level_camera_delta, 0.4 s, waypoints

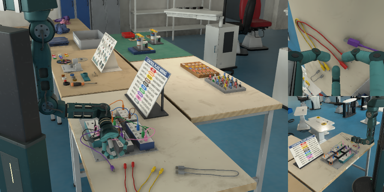R -121 858 1362, 35 84 -42, 4 43 90, 28, tips 0 -22 137, 19 11 136, -19 11 136. Base. Camera 1744, 0 37 93, 100 0 0

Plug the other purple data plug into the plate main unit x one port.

R471531512477472534499t500500500i500500500m500500500 B500500500
